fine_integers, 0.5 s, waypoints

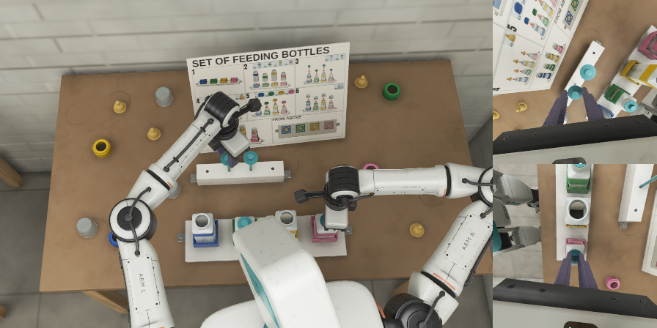R 339 -187 124, 0 0 -100, 96 -29 0, 16. L 555 23 148, 0 0 -100, -89 -46 0, 36. Base. Camera 0 84 1446, 37 -7 -93, -23 -97 -1
33916,-18657,12386,-25238,-18668,4,1557,55515,2290,14753,-26878,16255,-35,3638,0,0,0

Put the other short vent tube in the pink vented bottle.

33922,-18654,12387,-25241,-18663,-13,3556,55513,2298,14780,-26880,16255,-37,838,-11,1,-1
